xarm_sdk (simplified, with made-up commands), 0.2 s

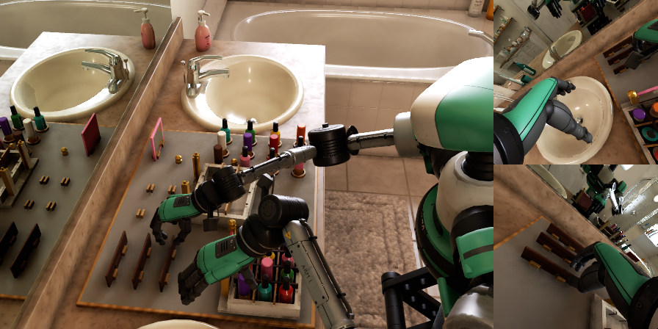R 676 -24 63, 19 0 -98, 98 1 19, 16, tips 15 32 124, 24 63 125, 6 62 125, -10 41 66, -22 39 59. L 517 200 206, 0 0 -100, -98 -17 0, 96, tips 15 12 123, 21 -106 124, 4 -106 125, -13 -107 122, -28 -104 102. Base. Camera 393 776 972, 10 -76 -64, -99 -12 -1
right.set_servo_cartesian([676.1, -24.4, 63.4, 169.0, 0.2, 90.5])
right.set_gripper_position(138)
right.move_thumb(14.8, 31.7, 124.5)
right.move_index(23.9, 62.8, 125.0)
right.move_middle(5.8, 61.9, 125.1)
right.move_ring(-10.2, 40.8, 65.6)
right.move_little(-21.6, 38.8, 59.4)
left.set_servo_cartesian([516.9, 200.3, 206.2, -179.8, 0.0, -79.9])
left.set_gripper_position(850)
left.move_thumb(15.1, 12.0, 123.1)
left.move_index(21.1, -105.7, 124.2)
left.move_middle(4.0, -106.2, 125.3)
left.move_ring(-12.5, -106.9, 121.6)
left.move_little(-28.1, -104.4, 102.2)
base.move(0.0, 0.0, 0.0)

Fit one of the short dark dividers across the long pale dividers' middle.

right.set_servo_cartesian([676.4, -24.3, 49.9, 168.9, 0.2, 90.5])
right.set_gripper_position(67)
right.move_thumb(14.8, 36.7, 124.5)
right.move_index(23.8, 58.8, 125.0)
right.move_middle(5.8, 57.8, 125.1)
right.move_ring(-10.3, 40.4, 64.7)
right.move_little(-21.3, 38.8, 59.5)
left.set_servo_cartesian([516.8, 200.1, 206.4, -179.8, 0.0, -79.9])
